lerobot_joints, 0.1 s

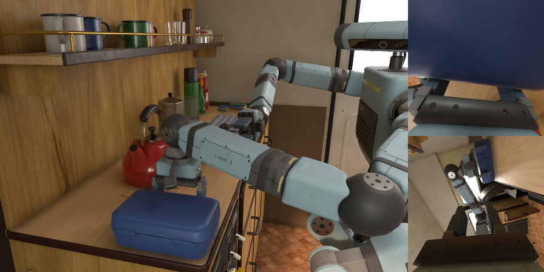R joints 100 5 -108 97 -44 -16 -121, 523 250 933, 18 98 -10, -10 -8 -99, 40. L joints 70 63 -61 87 81 -100 -70, 623 531 840, 0 -1 -100, 100 -1 0, 94. Torso joints 96. Camera 381 1182 1212, 25 -92 -29, -96 -27 0
{"right_j1.pos": 99.5, "right_j2.pos": 4.6, "right_j3.pos": -108.5, "right_j4.pos": 96.5, "right_j5.pos": -44.0, "right_j6.pos": -15.9, "right_j7.pos": -121.3, "right_grip.pos": 42, "left_j1.pos": 69.6, "left_j2.pos": 63.0, "left_j3.pos": -61.1, "left_j4.pos": 86.6, "left_j5.pos": 80.7, "left_j6.pos": -99.7, "left_j7.pos": -70.2, "left_grip.pos": 100, "t1.pos": 95.8}

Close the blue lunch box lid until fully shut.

{"right_j1.pos": 99.5, "right_j2.pos": 4.6, "right_j3.pos": -108.5, "right_j4.pos": 96.5, "right_j5.pos": -44.1, "right_j6.pos": -15.8, "right_j7.pos": -121.3, "right_grip.pos": 42, "left_j1.pos": 69.5, "left_j2.pos": 62.8, "left_j3.pos": -61.0, "left_j4.pos": 87.0, "left_j5.pos": 80.6, "left_j6.pos": -99.8, "left_j7.pos": -69.6, "left_grip.pos": 100, "t1.pos": 95.8}
